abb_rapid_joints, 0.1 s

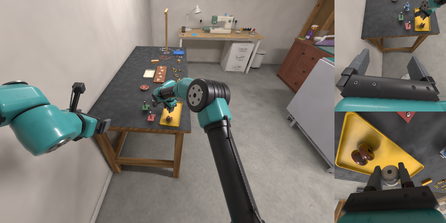R joints -16 61 73 -33 45 93, 800 -69 69, 21 -1 -98, 81 57 17, 39. L joints -10 -11 131 113 -20 35, 416 225 363, 79 -3 -61, -25 -93 -27, 94. Camera 54 -6 708, 74 -5 -67, -7 -100 0
T_ROB_R: MoveAbsJ [-15.8,61.1,72.5,-33.3,44.5,92.9], vmax, fine, tool0;
T_ROB_R: g_MoveTo 39.3;
T_ROB_L: MoveAbsJ [-10.3,-11.3,131.4,112.8,-20.4,34.8], vmax, fine, tool0;
T_ROB_L: g_MoveTo 94.0;

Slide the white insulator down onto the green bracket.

T_ROB_R: MoveAbsJ [-14.3,57.5,73.0,-15.6,36.5,90.0], vmax, fine, tool0;
T_ROB_R: g_MoveTo 0.0;
T_ROB_L: MoveAbsJ [-10.3,-11.3,131.4,112.7,-20.4,34.9], vmax, fine, tool0;
